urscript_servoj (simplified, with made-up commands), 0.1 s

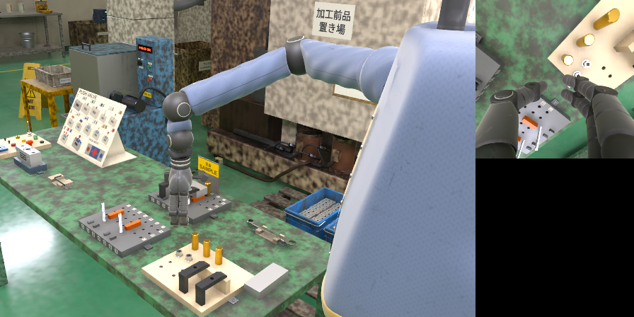R joints 88 47 -107 104 -73 -5 33, 722 -302 97, -1 0 -100, -38 92 1, 25, tips 0 -25 177, 15 23 178, -15 23 178. Torso joints 849. Base. Camera 49 773 825, 38 -84 -38, -90 -42 4
servoj([1.5357, 0.8268, -1.8621, 1.8068, -1.2701, -0.0930, 0.5756])
rq_move(212)
set_thumb([0.000, -0.025, 0.177])
set_index([0.015, 0.023, 0.178])
set_middle([-0.015, 0.023, 0.178])
set_torso([0.849])
set_base([0.000, 0.000, 0.0000])

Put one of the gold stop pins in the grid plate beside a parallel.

servoj([1.5306, 0.8534, -1.8792, 1.8876, -1.2670, -0.1303, 0.7828])
set_torso([0.855])
set_base([0.000, 0.000, -0.0004])
